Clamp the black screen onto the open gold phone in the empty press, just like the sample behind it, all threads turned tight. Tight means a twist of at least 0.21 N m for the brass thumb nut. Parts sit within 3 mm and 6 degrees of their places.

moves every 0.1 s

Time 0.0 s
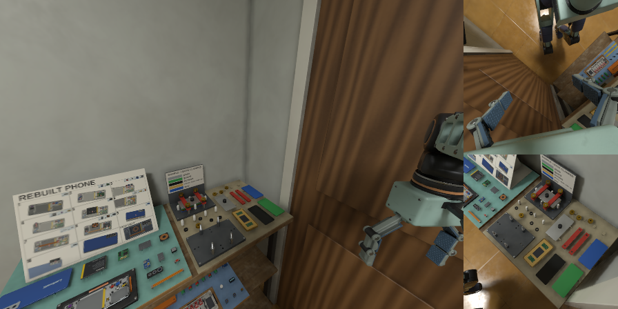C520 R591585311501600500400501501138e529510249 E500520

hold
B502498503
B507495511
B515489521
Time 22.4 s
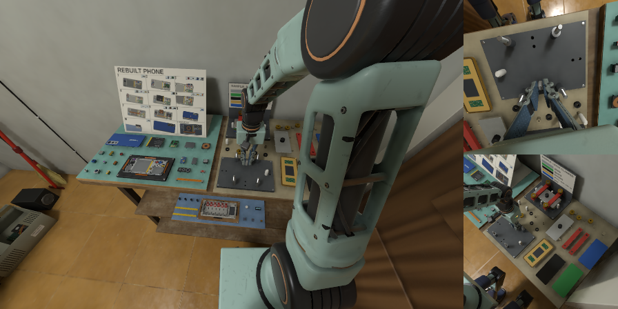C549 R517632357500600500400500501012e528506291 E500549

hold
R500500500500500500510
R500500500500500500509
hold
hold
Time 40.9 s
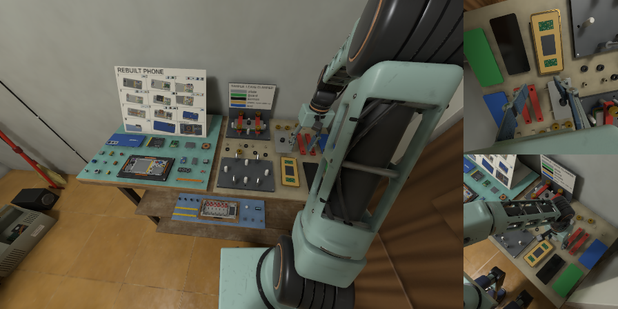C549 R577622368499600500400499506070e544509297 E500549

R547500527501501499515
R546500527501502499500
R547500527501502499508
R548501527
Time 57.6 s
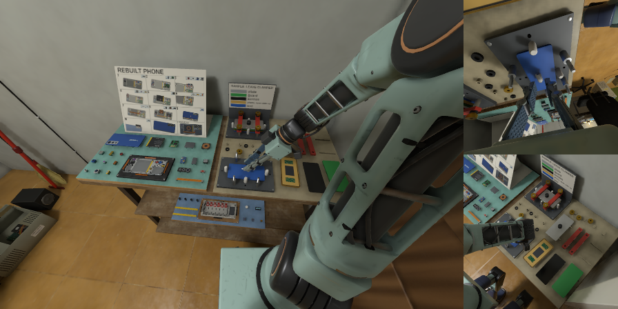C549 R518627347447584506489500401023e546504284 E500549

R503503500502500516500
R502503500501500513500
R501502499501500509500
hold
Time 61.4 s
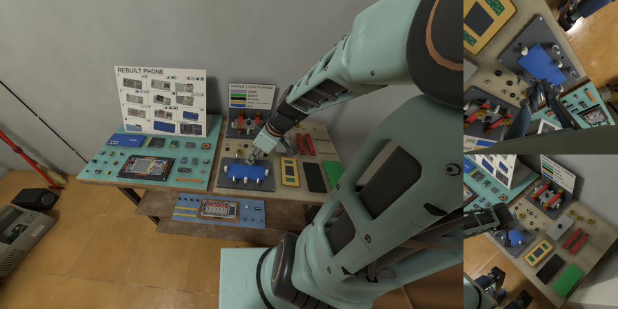C549 R520619349476596516445500417012e535500268 E500549

R499494509488521484500
R499496510486521484500
R500498511484523484500
R500500511483524485500
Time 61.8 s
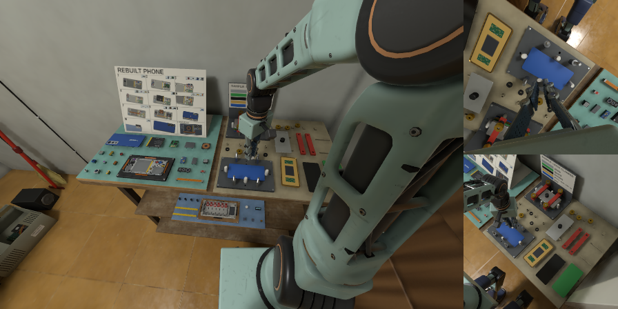C549 R519617354502600497421500439012e534502279 E500549

R499500511482523487500
R498501511481523489500
R498503510479523490500
R498505509478523492500
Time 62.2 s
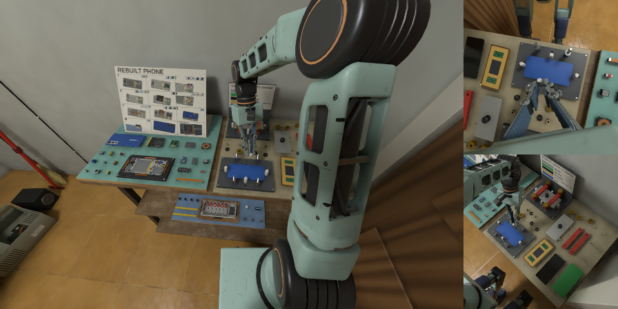C549 R519618358512595470406501465012e533512304 E500549

R497506509478523494500
R498508507478523496500
R498510505477523499500
R498515503481520500500
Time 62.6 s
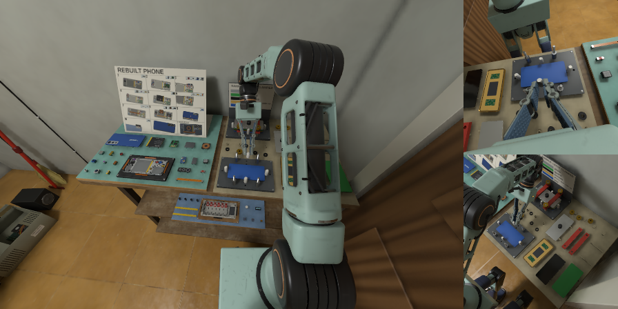C549 R518621361499576435400501502012e533531326 E500549

R499522501488513501500
R499521500495506501500
R500514500
R500506500500501500500
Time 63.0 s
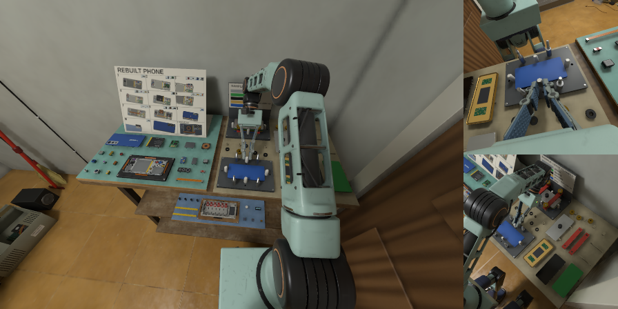C549 R518629361493571430401501510012e535541333 E500549

hold
hold
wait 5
R500501500
R500501499
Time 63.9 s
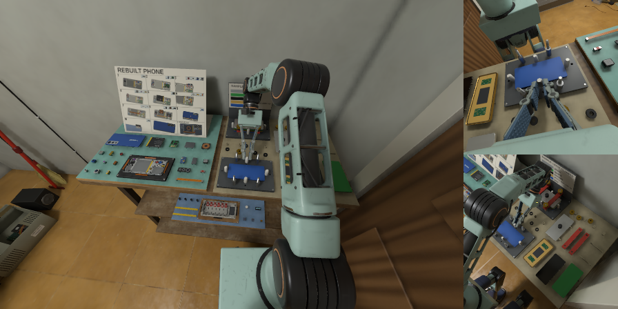C549 R518629361493571430401501511012e535541333 E500549

R501502498
R501503499
R500504500
R500504500
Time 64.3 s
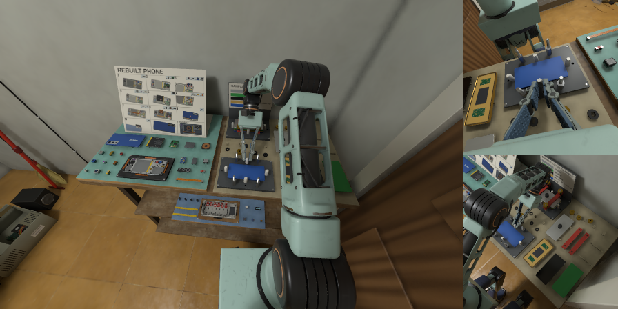C549 R518630361493571430401501511012e535541333 E500549

R500504500
R500505501
R500505501
R500505501
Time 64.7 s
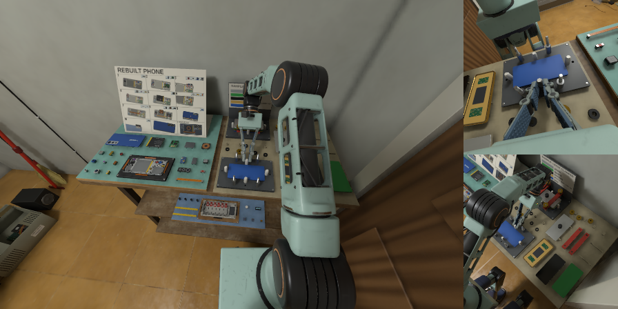C549 R518632361493571430401501511012e535542334 E500549

hold
hold
R500502501501500500510
R500502501501500500509
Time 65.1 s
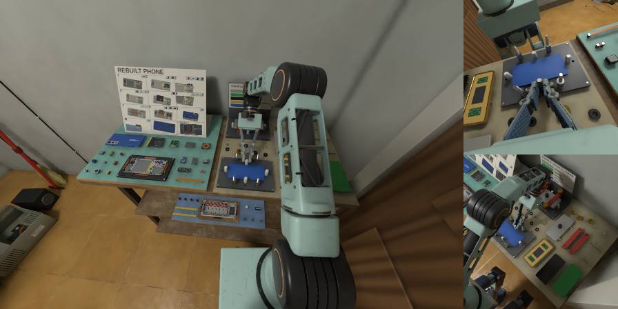C549 R518633361493571430401501511014e535543334 E500549

R500501500
hold
hold
R500500500
hold
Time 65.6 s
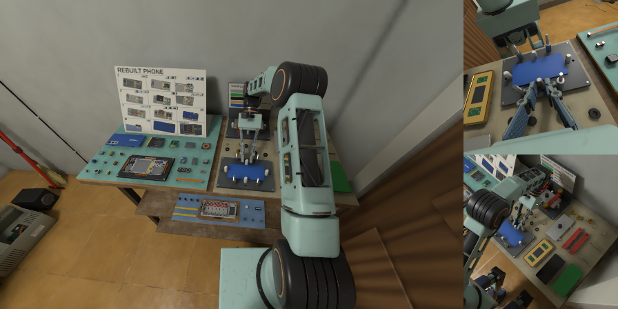C549 R518633361493571430401501511022e535542334 E500549

hold
R500496504
R501493507
R501491509
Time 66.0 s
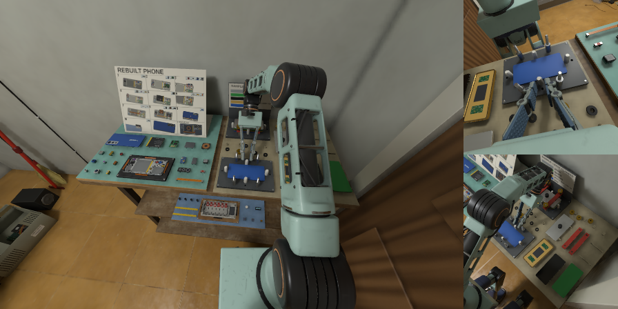C549 R518631363493571430401501511022e535543334 E500549

R501492508
R500495505
hold
R500500500
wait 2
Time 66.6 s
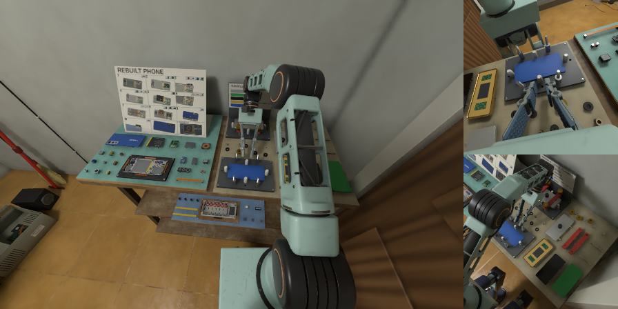C549 R518629365493571430401501511022e534544335 E500549

R500493500
R501484500
R506473497504500500500
R514467492509501499515
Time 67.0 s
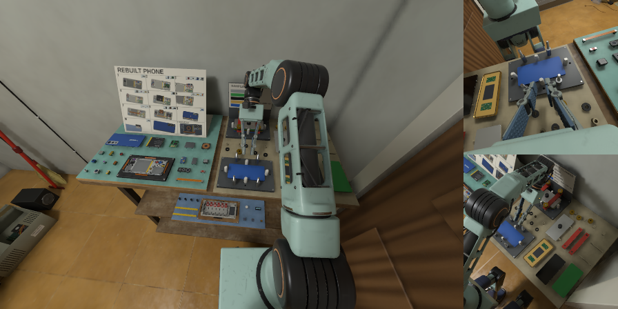C549 R519623364493573432401501511022e535539332 E500549

R530473483517501498500
R545487476522502498535
R553495472525502497500
R553499471526502497536
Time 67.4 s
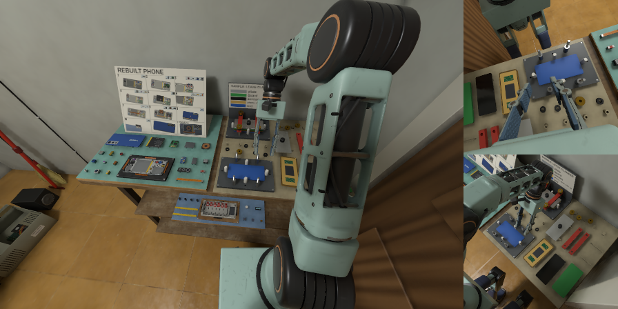C549 R536616355494590457401500514055e540514307 E500549

R552502471526502496500
R551505472525502496515
R541518478521501496500
R528531485516501497500
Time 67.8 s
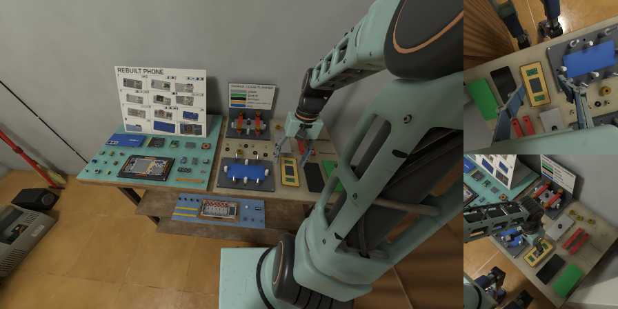C549 R557619343499600492401500516084e540502278 E500549

R514534493509501498500
R505526498
R500516500
R499507501
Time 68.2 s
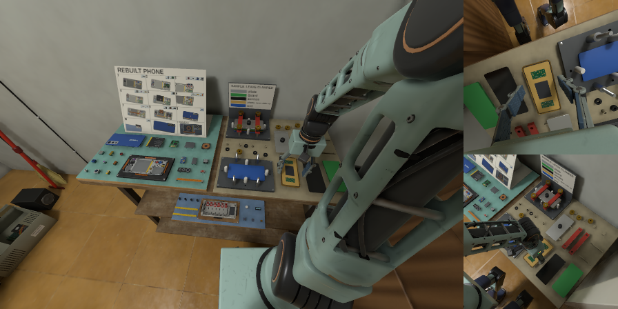C549 R560630341500600500401500517084e541502279 E500549

R499502500
hold
hold
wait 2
R501504500
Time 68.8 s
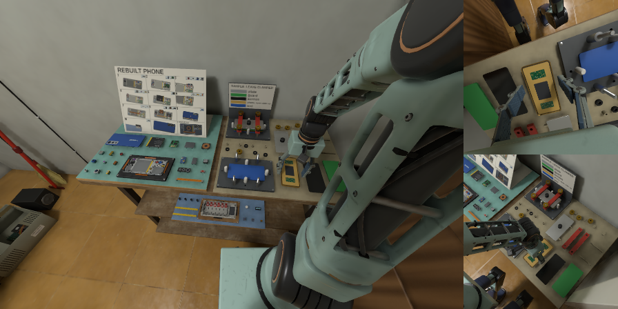C549 R560631341500600500401500517084e541502279 E500549

R501507500
R500509500
R500508500
R500505500
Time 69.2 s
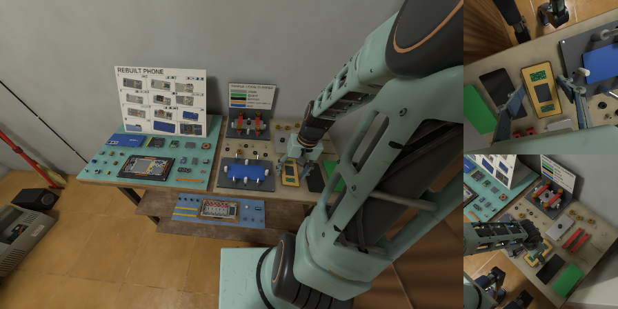C549 R560635341500600500401500517084e542503282 E500549

hold
hold
R500500500500500500482
hold
hold
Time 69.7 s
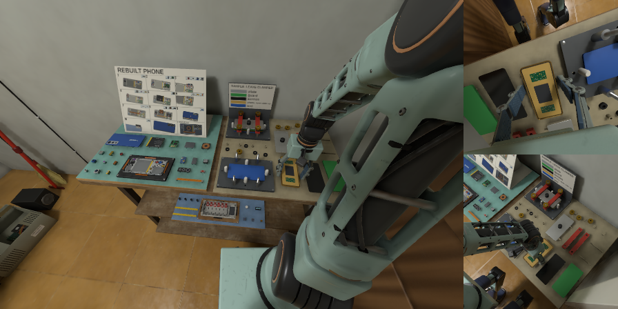C549 R560635341500600500401500517082e542503282 E500549

hold
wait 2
R500500500500500500493
hold
hold
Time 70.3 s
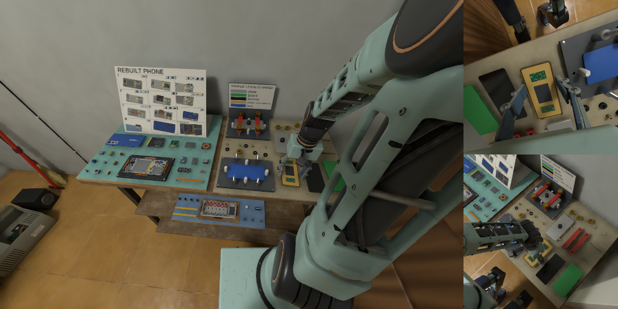C549 R560635341500600500401500517071e542503282 E500549

R500493500
R500485500500499500500
R498472500500496499500
R495463500500491500500
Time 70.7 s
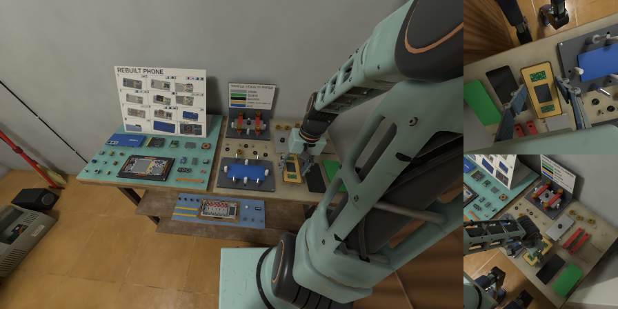C549 R560626341501600500401501512071e540502277 E500549

R485465501500477500500
R476474503500465500500
R467486503500459500500
R464494503500458500500
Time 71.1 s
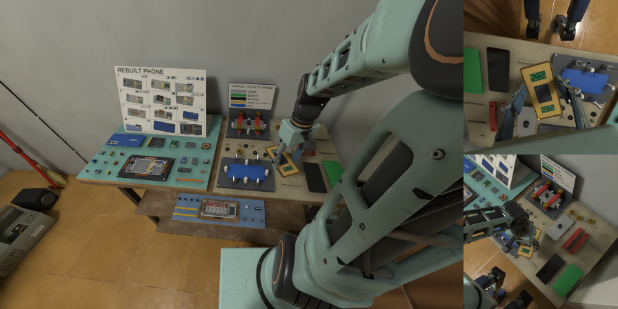C549 R549617342501600500408501461071e536500270 E500549

R462499503500457500500
R462500503499458500500
R462501503499459501500
R462501503500458501500
